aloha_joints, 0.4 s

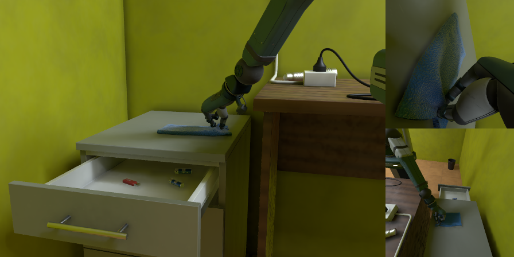R joints -49 68 73 -10 -48, 556 539 128, 56 -5 -83, 9 100 0, 0, tips 14 37 125, 16 55 126, 7 43 71. Torso joints 476. Camera -507 321 361, 94 26 -22, 27 -96 0
[-0.847, 1.187, 1.280, -0.175, -0.841, 0.00, 0.014, 0.037, 0.125, 0.016, 0.055, 0.126, 0.007, 0.043, 0.071, 0.476]

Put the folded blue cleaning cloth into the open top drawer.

[-0.847, 1.177, 1.287, -0.173, -0.841, 0.00, 0.016, 0.051, 0.121, 0.019, 0.040, 0.121, 0.007, 0.043, 0.066, 0.476]
